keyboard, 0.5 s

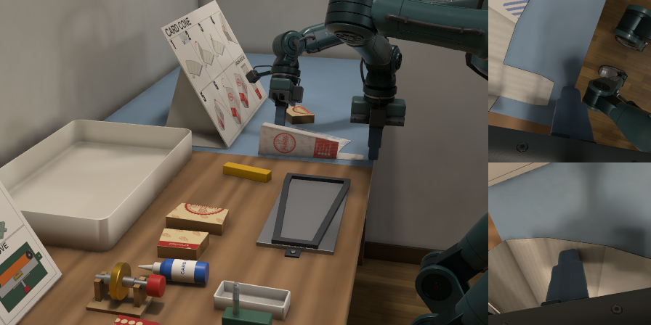R 83 522 1472, -11 91 -41, 22 42 88, 0. L 283 525 1356, -2 100 0, 99 2 -17, 0. Base. Camera 1317, 0 37 93, 100 -1 0

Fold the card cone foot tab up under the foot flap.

L> a13 r3 w2
